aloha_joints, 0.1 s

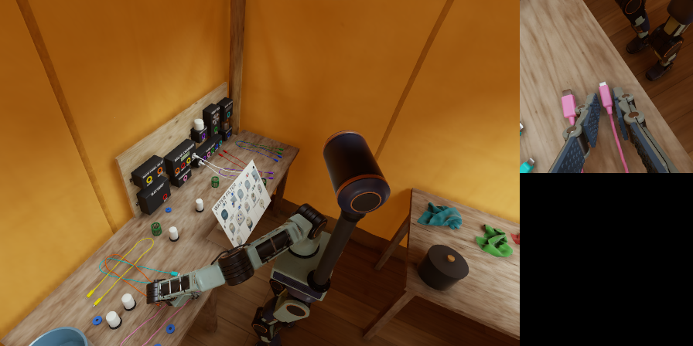R joints -69 77 -38 72 25 71 140, 387 285 24, -17 -52 -84, -95 30 0, 21. Torso joints 427. Base. Camera -4 734 1271, 25 -70 -67, -91 -41 9
[-1.196, 1.344, -0.657, 1.263, 0.429, 1.242, 2.438, 0.15, 0.427, 0.000, 0.000, 0.000]

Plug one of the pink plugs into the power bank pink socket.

[-1.197, 1.344, -0.657, 1.264, 0.429, 1.241, 2.438, 0.00, 0.427, 0.000, 0.000, 0.000]
